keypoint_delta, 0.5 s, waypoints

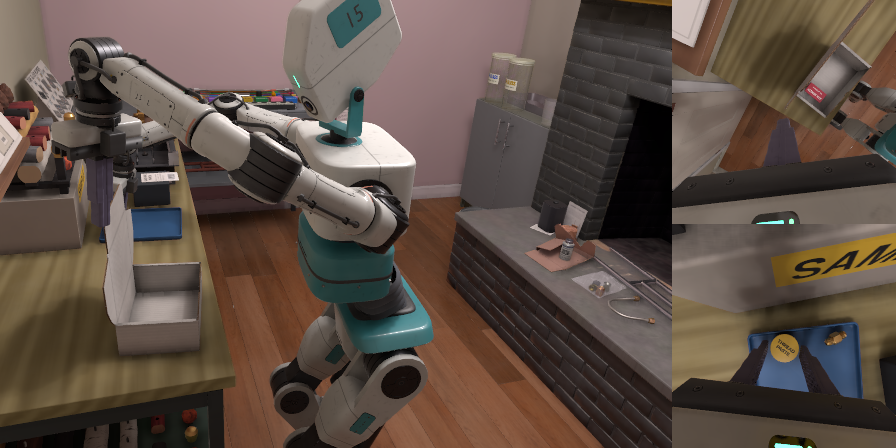R -581 719 1402, -18 98 -2, 1 2 100, 58. L -365 408 828, -9 100 -2, 54 6 84, 0. Base. Camera 1559, 3 43 90, 100 -7 0

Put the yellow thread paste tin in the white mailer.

R500500500500501512500500488 B500500500
